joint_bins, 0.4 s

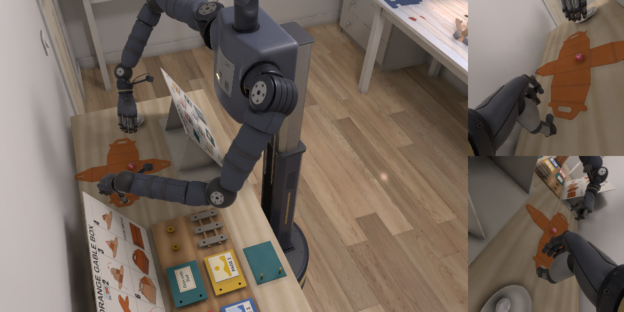R joints 73 74 -122 92 -36 32 67, 387 -372 69, 11 -1 -99, 15 99 0, 33, tips 15 23 125, 21 71 126, 4 71 125, -12 72 121, -28 73 109. L joints 30 9 -45 71 54 -51 -41, 530 -50 53, 5 -13 -99, -37 92 -14, 32, tips 16 -14 108, 15 -79 109, 6 -43 74, -10 -40 66, -21 -39 59. Torso joints 837. Base. Camera 547 1070 1271, -28 -65 -71, -92 40 -1

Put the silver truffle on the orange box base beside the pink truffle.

107 149 141 104 158 150 87 89 128 128 128 128 128 128 128 128 128 128 128 128 128 128 128 128 128 128 127 128 128 128 86 128 128 128 128 128 128 128 128 128 128 128 128 128 128 128 128 128 128 128
